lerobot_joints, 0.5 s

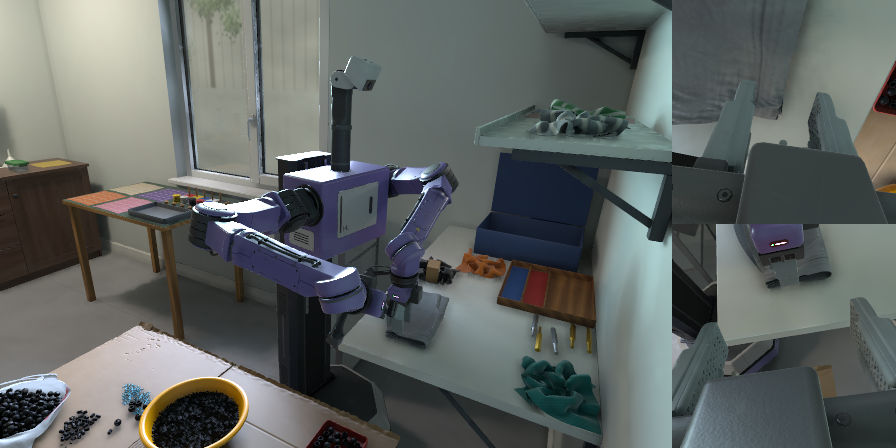R joints 137 77 36 94 7 -103 -65, 441 -319 190, -17 81 -57, 98 20 0, 94. L joints 108 -18 65 70 -36 -87 116, 411 -159 60, -1 8 -100, 20 -98 -8, 42. Torso joints 692. Base. Camera 887 -968 651, -62 71 -33, 75 67 2
{"right_j1.pos": 136.7, "right_j2.pos": 76.5, "right_j3.pos": 36.2, "right_j4.pos": 93.5, "right_j5.pos": 7.2, "right_j6.pos": -103.2, "right_j7.pos": -64.8, "right_grip.pos": 100, "left_j1.pos": 107.7, "left_j2.pos": -18.2, "left_j3.pos": 64.9, "left_j4.pos": 69.9, "left_j5.pos": -36.4, "left_j6.pos": -87.5, "left_j7.pos": 116.4, "left_grip.pos": 45, "t1.pos": 691.7, "forward.pos": 0.0, "left.pos": 0.0, "turn_left.pos": 0.0}

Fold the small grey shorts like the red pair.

{"right_j1.pos": 139.6, "right_j2.pos": 78.0, "right_j3.pos": 35.8, "right_j4.pos": 99.4, "right_j5.pos": -0.7, "right_j6.pos": -99.1, "right_j7.pos": -61.6, "right_grip.pos": 91, "left_j1.pos": 107.6, "left_j2.pos": -15.7, "left_j3.pos": 66.2, "left_j4.pos": 71.7, "left_j5.pos": -37.9, "left_j6.pos": -87.4, "left_j7.pos": 111.0, "left_grip.pos": 45, "t1.pos": 691.6, "forward.pos": 0.0, "left.pos": 0.0, "turn_left.pos": 0.0}
